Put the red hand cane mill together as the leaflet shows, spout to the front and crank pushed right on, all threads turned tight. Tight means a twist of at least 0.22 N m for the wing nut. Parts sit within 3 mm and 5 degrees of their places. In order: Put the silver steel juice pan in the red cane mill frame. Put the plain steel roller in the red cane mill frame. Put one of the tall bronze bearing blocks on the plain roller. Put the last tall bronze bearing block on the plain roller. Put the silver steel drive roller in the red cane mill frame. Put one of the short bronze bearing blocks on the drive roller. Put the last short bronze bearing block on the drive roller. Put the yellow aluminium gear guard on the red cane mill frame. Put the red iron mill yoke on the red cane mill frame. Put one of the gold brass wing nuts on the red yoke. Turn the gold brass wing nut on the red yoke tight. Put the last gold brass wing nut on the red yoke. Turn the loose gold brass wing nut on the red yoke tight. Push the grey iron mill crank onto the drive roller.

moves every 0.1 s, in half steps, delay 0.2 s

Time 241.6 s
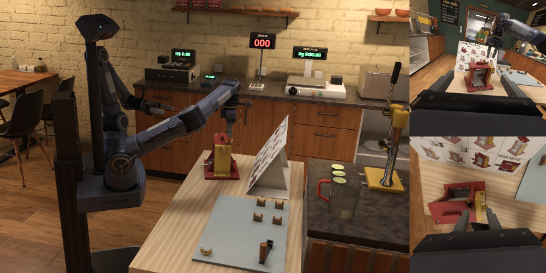C521 R535667683501600500502500400040e492626620 L459656739594507466467489406110e373587728

R481508393501512502500e464490407
R481512393501512502496e459492410
R481514393500512500500e450490415
R481516395500512500500
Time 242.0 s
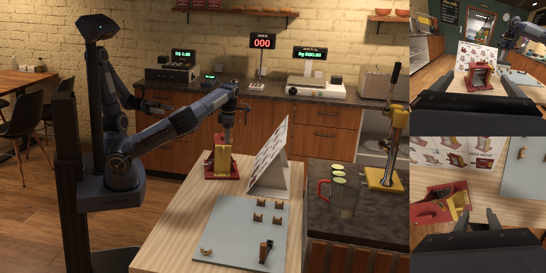C521 R531667661501600500493500400040e485622599 L459656739594507466467489406110e373587728

R481518395500512500500
R481520395498512501500
R480522397498512501500
R480524397501512502500e441498447
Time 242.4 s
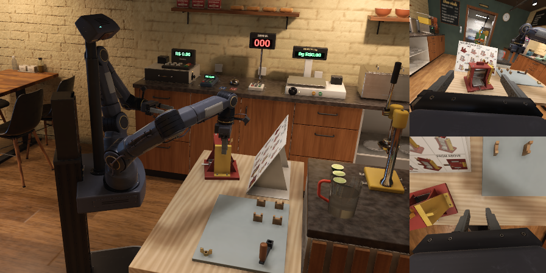C521 R528671637501600501484501401036e472620582 L459656739594507466467489406110e373587728

R480524399501512502500e443502453
R482526397500512500500e443500459
R482524397500512500500e445498465
R480526397498512501500e448500468
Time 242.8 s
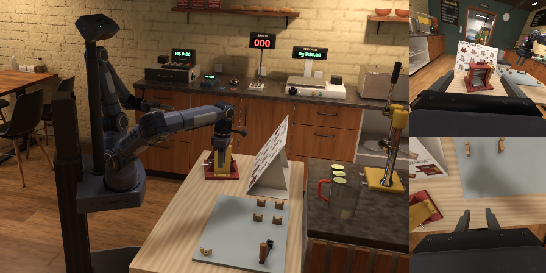C521 R524676615500600501475501403036e459618571 L459656739594507466467489406110e373587728

R482528399498512501500
R482530399500512500500
R482530399500512500500
R480530399500512500500
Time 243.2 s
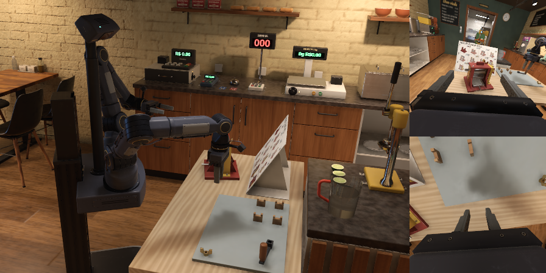C521 R520682593500600500466500406036e448619564 L459656739594507466467489406110e373587728

R481532401498512501500e469520474
R480534397498512501500
R483534400500512500500
R483534400499512498500
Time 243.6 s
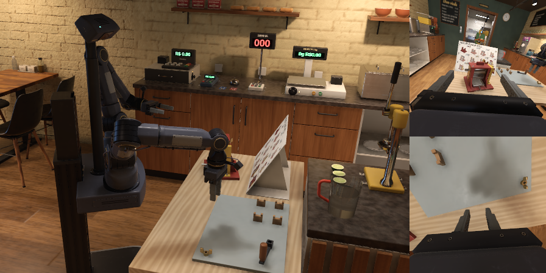C521 R517689571500600501458500409036e440622558 L459656739594507466467489406110e373587728

R484536404497512499500
R482540403498512501500
R484540409500512500500
R485540421500510500500
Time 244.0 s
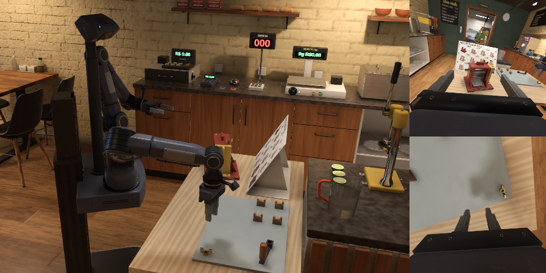C521 R513697549500600500450500413036e436627553 L459656739594507466467489406110e374587728

R488536443498508501500
R492528463497506499500e498526488
R496514482
hold
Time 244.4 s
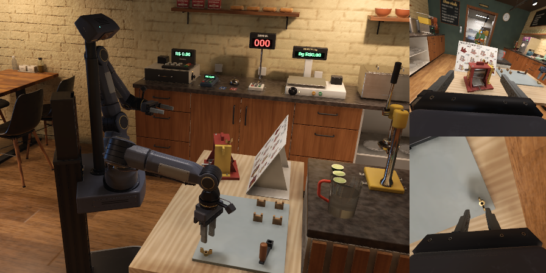C521 R510706532500600501444500417036e435634550 L459656739594507466467489406110e373587728

R499498503500500500500
hold
hold
hold
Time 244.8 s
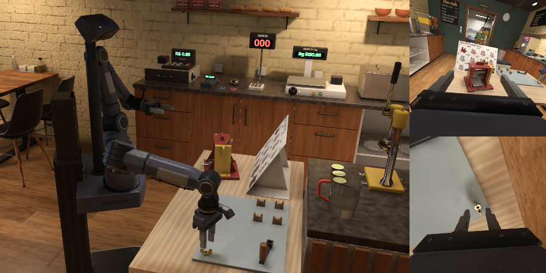C521 R510708529500600500442500418036e435636549 L459656739594507466467489406110e373587728

hold
hold
hold
hold
R499496504
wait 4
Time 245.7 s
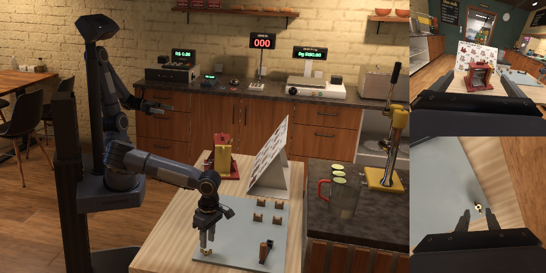C521 R510708530500600500442500418036e435636549 L459656739594507466467489406110e373587728

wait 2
R496516501
R496534501500502500500
R496538501
R498530501
R498524501
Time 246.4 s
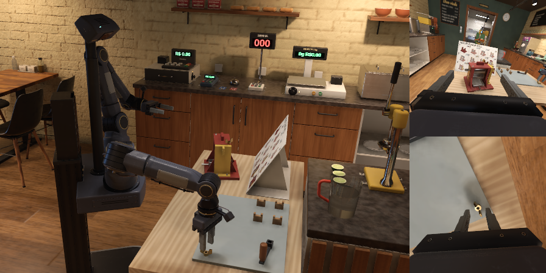C521 R510712530500600501442500419036e435638548 L459656739594507466467489406110e373587728

R499522503
R499514503
hold
hold
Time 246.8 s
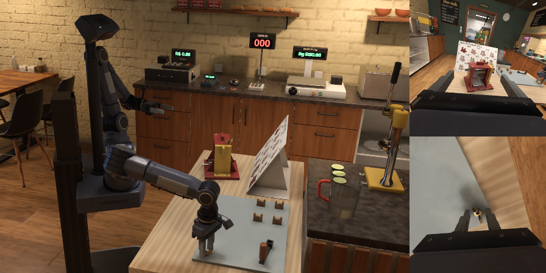C521 R509718530500600501442500419036e436641547 L459656739594507466467489406110e373587728

R499496503498500501464
hold
hold
hold
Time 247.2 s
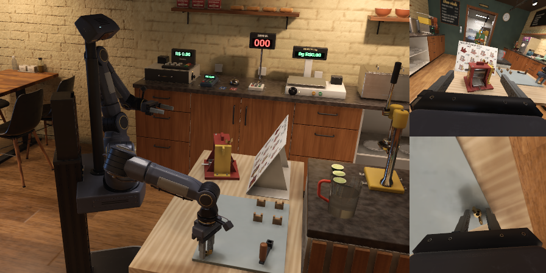C521 R509719530500600500442500419036e436641547 L459656739594507466467489406110e373587728

hold
hold
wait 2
R498476501
R497458503
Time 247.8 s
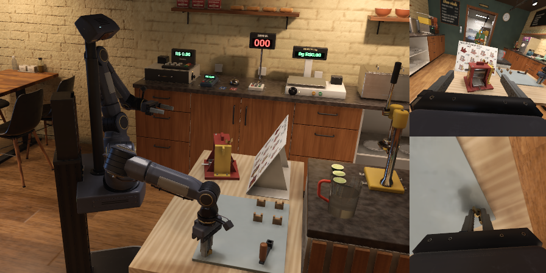C521 R509719530500600500442500419016e436641547 L459656739594507466467489406110e373587728

R483458518
R463472537
R446480555e445458511
R433484572
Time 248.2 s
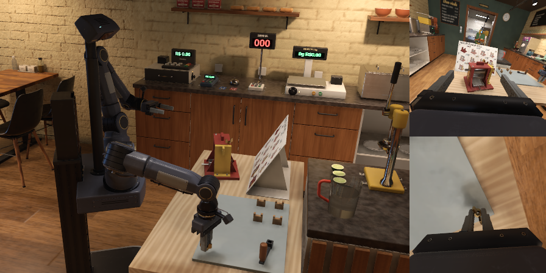C521 R508713531500600500442500419016e434636548 L459656739594507466467489406110e373587728

R429486575
R434486569
R448488554
R462492539
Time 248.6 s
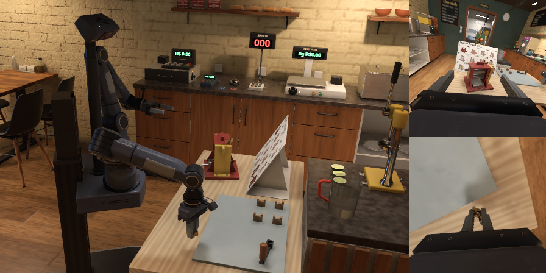C521 R495709545500600499442499419016e422625553 L459656739594507466467489406110e373587728

R479496521
hold
hold
R501498502
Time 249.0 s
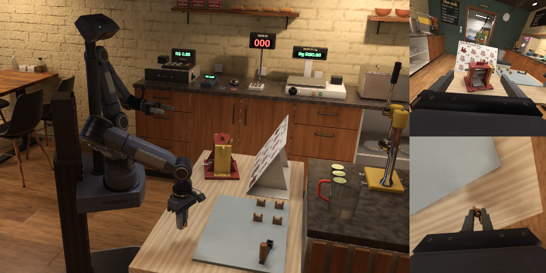C521 R487708553500600500442499419016e415618557 L459656739594507466467489406110e373587728

B500500501
B499500509
B497499524
B494498541
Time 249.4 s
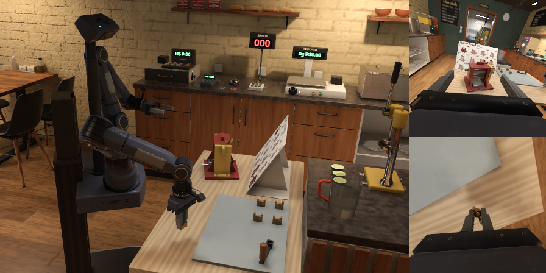C521 R487708553500600500442500419016e416619557 L459656739594507467467489406110e373587728

B492497555
B491497564
B491497566
B491498565
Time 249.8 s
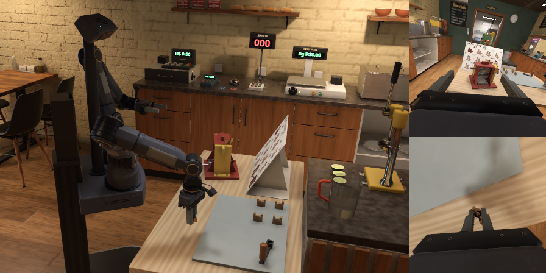C521 R498708564500600500451500413016e426619559 L449656745597507477478489403110e365587724

B492498559
B494498549
B496498532
B498499515
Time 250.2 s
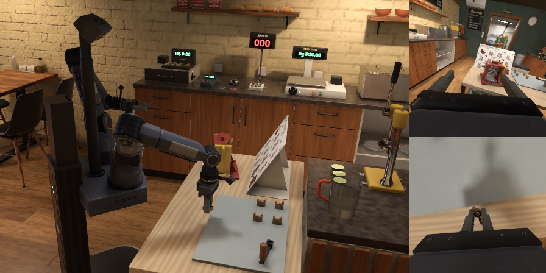C521 R512708584500600500469500405016e443619566 L430656752600507496497489401110e352587716

B499499511
B500496520
B500493535
B500490549
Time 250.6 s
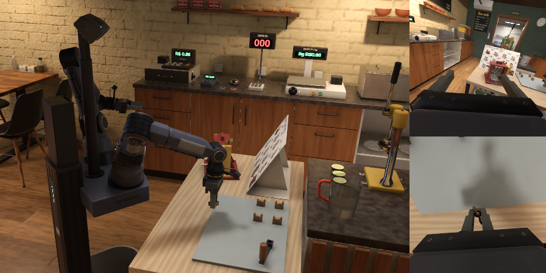C521 R517708591500600500475500403016e449619569 L424656754600507503504489401110e348587712

B500488560
B500487568
B500487570
B500487569
